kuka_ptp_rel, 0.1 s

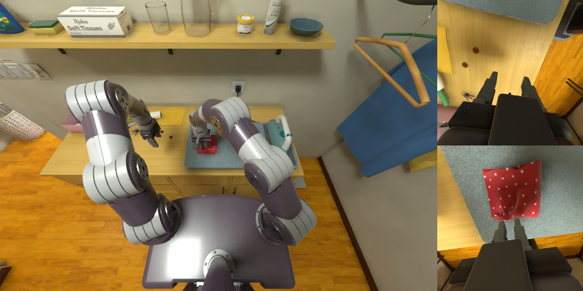R joints -35 49 12 78 -1 41 35, 454 90 981, 1 -1 -100, 2 -100 1, 20. L joints 20 25 26 90 0 39 -109, 450 329 1041, 1 0 -100, -100 0 -1, 54. Torso joints 812. Base. Head 0 57. Camera 13 3 1674, 54 0 -84, 0 -100 0

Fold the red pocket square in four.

R: PTP_REL {A1 1.07, A2 -2.70, A3 0.59, A4 2.59, A5 -0.01, A6 -0.50, A7 -1.06}
